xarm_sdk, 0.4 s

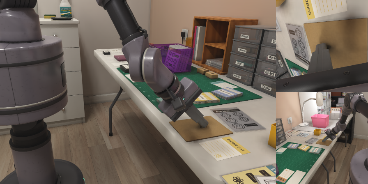R 525 -457 760, 71 -1 -70, -70 0 -71, 0. Camera 142 -926 1075, 33 87 -37, 94 -35 2
arm.set_servo_cartesian([525.4, -456.9, 759.7, -134.8, -0.3, -90.2])
arm.set_gripper_position(0)

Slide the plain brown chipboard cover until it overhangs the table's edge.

arm.set_servo_cartesian([488.6, -456.5, 757.8, -135.1, 0.0, -90.2])
arm.set_gripper_position(6)
